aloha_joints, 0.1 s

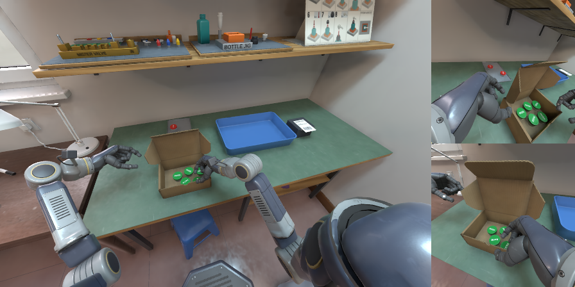R joints 47 15 -58 118 33 -75 34, 449 -43 123, 0 62 -78, 100 3 3, 17, tips 16 24 123, 16 68 124, 7 43 74, -10 40 65, -22 39 59. L joints 21 35 3 82 62 -92 -1, 552 177 174, -9 -80 -60, -98 19 -11, 22, tips 15 -21 124, 15 -72 125, 6 -44 74, -10 -40 65, -21 -39 59. Torso joints 557. Base. Head -16 44. Camera 112 -23 623, 69 -20 -70, -28 -96 0
[0.367, 0.612, 0.051, 1.432, 1.082, -1.614, -0.013, 0.23, 0.015, -0.021, 0.124, 0.015, -0.072, 0.125, 0.006, -0.044, 0.074, -0.010, -0.040, 0.065, -0.021, -0.039, 0.059, 0.812, 0.265, -1.012, 2.057, 0.569, -1.309, 0.593, 0.17, 0.016, 0.024, 0.123, 0.016, 0.068, 0.124, 0.007, 0.043, 0.074, -0.010, 0.040, 0.065, -0.022, 0.039, 0.059, 0.557, 0.000, 0.000, 0.000, -0.282, 0.767]

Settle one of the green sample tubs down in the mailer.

[0.370, 0.641, 0.078, 1.359, 1.149, -1.604, -0.063, 0.24, 0.015, -0.020, 0.124, 0.016, -0.073, 0.125, 0.006, -0.044, 0.075, -0.010, -0.041, 0.066, -0.021, -0.039, 0.059, 0.962, 0.328, -0.928, 1.995, 0.884, -1.331, 0.404, 0.22, 0.015, 0.020, 0.124, 0.015, 0.073, 0.125, 0.006, 0.043, 0.074, -0.010, 0.041, 0.066, -0.021, 0.039, 0.059, 0.556, 0.000, 0.000, 0.000, -0.282, 0.767]
